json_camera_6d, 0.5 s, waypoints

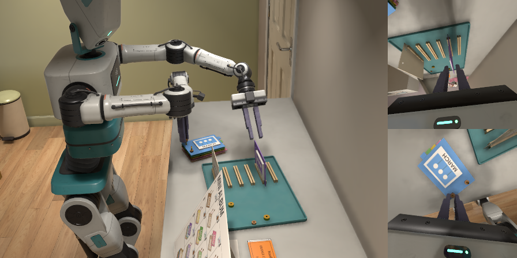R -40 37 1739, 6 87 49, -45 46 -76, 14. L 229 24 1570, 16 95 -27, 99 -15 5, 22. Base. Camera 1761, -6 -87 -49
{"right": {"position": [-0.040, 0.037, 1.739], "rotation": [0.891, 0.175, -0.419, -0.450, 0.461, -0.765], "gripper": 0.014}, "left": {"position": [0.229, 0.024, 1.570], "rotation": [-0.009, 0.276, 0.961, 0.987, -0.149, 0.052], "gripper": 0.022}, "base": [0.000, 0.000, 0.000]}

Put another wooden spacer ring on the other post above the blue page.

{"right": {"position": [-0.039, 0.045, 1.743], "rotation": [0.891, 0.175, -0.419, -0.450, 0.461, -0.765], "gripper": 0.000}, "left": {"position": [0.235, 0.051, 1.585], "rotation": [-0.041, 0.280, 0.959, 0.991, -0.109, 0.074], "gripper": 0.022}, "base": [0.000, 0.000, 0.000]}
